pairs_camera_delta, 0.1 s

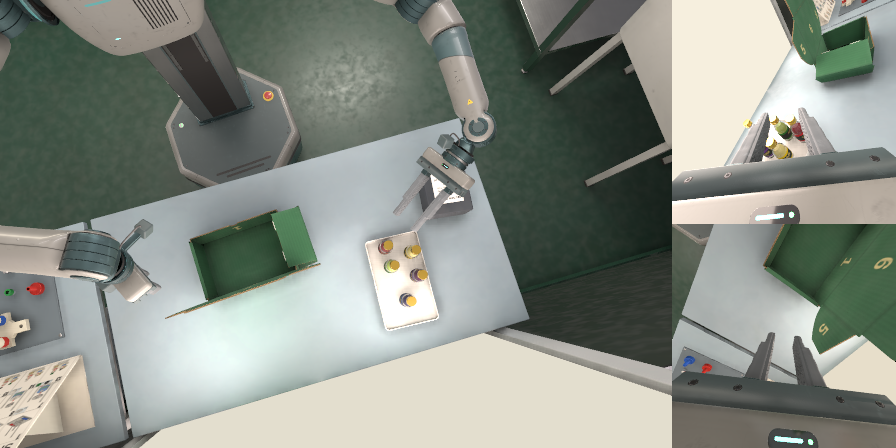R -418 130 889, -9 30 95, 70 70 -16, 31. L 173 -13 969, -57 77 29, -62 -64 45, 49. Base. Camera 1132, 0 -15 -99

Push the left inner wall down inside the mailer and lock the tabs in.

R: position x=-16 y=-40 z=+23 rotation rx=-7.5 ry=-4.9 rz=-15.4 | L: position x=-49 y=-7 z=+7 rotation rx=-8.0 ry=+12.5 rz=+12.8 | base forward=+0 left=+0 turn_left=+0.0
